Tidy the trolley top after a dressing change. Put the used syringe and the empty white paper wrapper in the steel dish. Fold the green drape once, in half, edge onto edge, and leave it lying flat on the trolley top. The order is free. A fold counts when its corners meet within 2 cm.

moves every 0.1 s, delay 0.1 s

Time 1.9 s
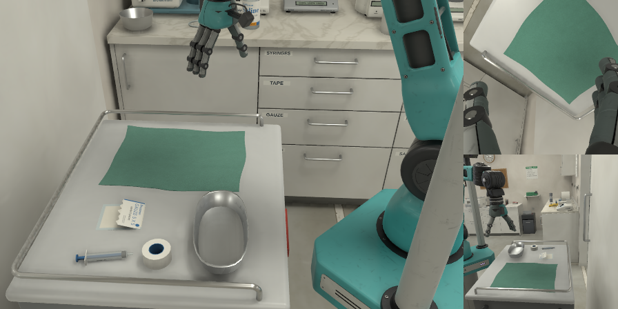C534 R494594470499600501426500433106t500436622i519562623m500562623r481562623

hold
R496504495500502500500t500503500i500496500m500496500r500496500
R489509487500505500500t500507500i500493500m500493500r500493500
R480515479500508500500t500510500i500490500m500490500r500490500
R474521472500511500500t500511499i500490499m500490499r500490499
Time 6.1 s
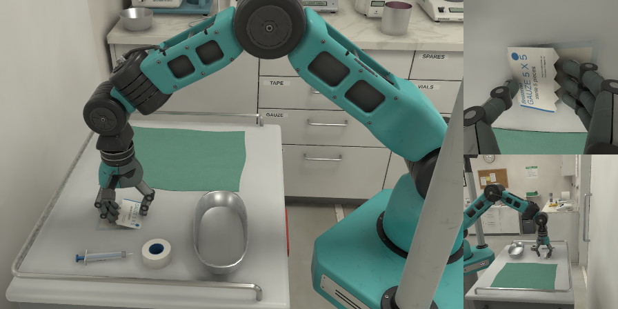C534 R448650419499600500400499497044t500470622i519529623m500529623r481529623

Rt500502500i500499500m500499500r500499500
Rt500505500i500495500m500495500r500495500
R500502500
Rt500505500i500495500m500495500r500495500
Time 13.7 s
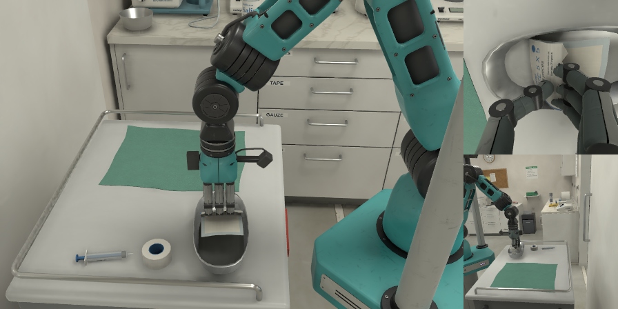C534 R494642412500600500504500400000t500505617i519513623m500514623r481514623

hold
hold
R500500500
hold
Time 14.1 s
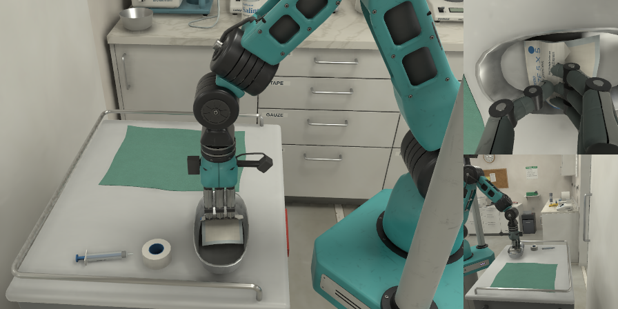C534 R494643412500600500504500400000t500505617i519513623m500514623r481514623

hold
hold
R500500500
hold
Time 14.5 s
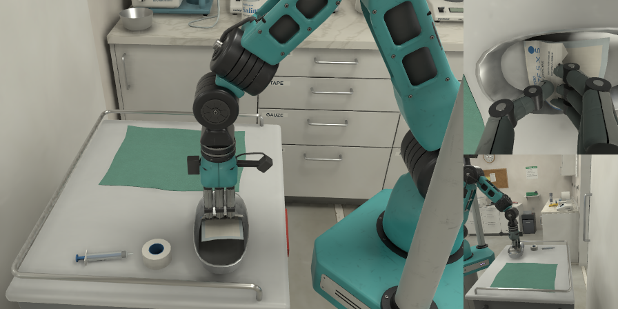C534 R494643412500600500504500400000t500505617i519513623m500514623r481514623

hold
Rt500508494m500494498
Rt500507494r500492497
Rt500503497i500495498m500498499r500496498
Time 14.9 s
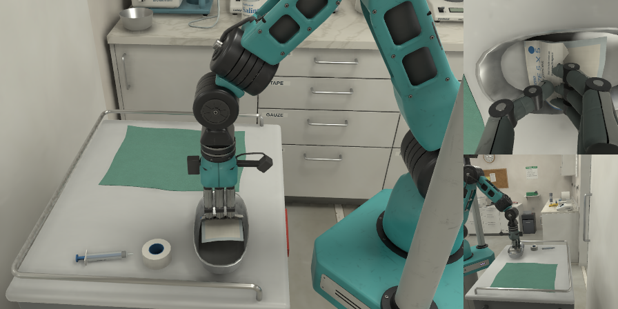C534 R494643412500600500504500400000t500505617i519513623m500514623r481514623

Rt500499500i500501500m500501500r500501500
Rt500498500m500502500
Rt500498500i500501500m500502500r500501500
Rt500498500i500501500m500502500r500501500
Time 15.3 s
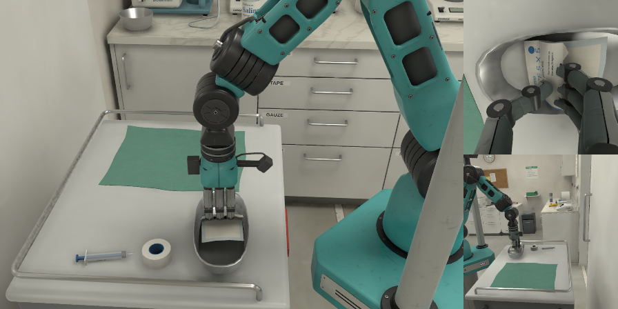C534 R494643412500600500504500400000t500504616i519514623m500515623r481516623

Rt500498501i500502500m500503501r500502500
Rt500493502i500506500m500506501r500505500
Rt500483504i500510500m500511501r500508500
Rt500477504i500514499m500516500r500511500
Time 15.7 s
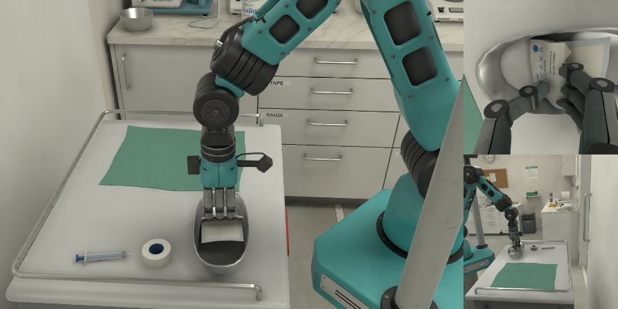C534 R494643412500600500504500400003t500500617i519518623m500518623r481519623

Rt500476504i500517499m500519499r500512500
Ri500514498m500517498r500510500
Rt500489501i500510499m500513499r500507500
Rm500509499r500504500
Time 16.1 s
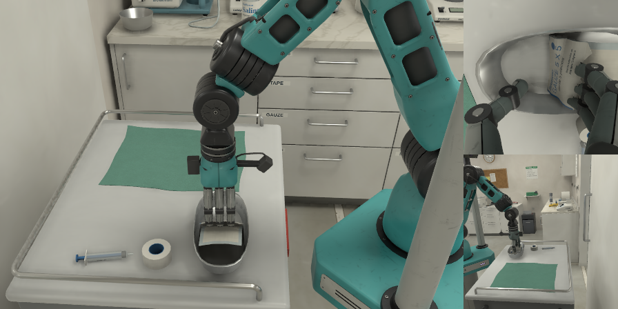C534 R494643412500600500504500400043t500478622i519535622m500536622r481532623

Ri500496501m500498501r500501500
Rt500498500i500492501m500492501r500498500
Ri500491501m500490501r500496500
Ri500493501m500492501r500495500
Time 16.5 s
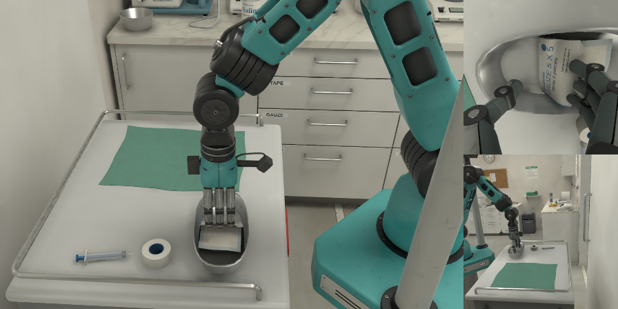C534 R494643412500600500504500400047t500474622i519533623m500536623r481533623

Ri500495500m500494500r500496500
Ri500496500m500495500r500496500
Rm500496500r500497500
Rm500497500r500497500
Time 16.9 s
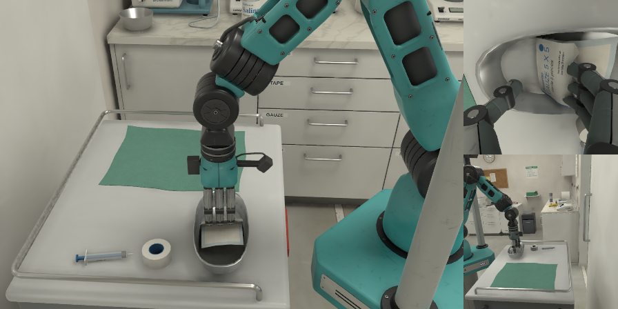C534 R494643412500600500504500400040t500473622i519527623m500529623r481529623

hold
hold
Rm500499500r500499500
hold
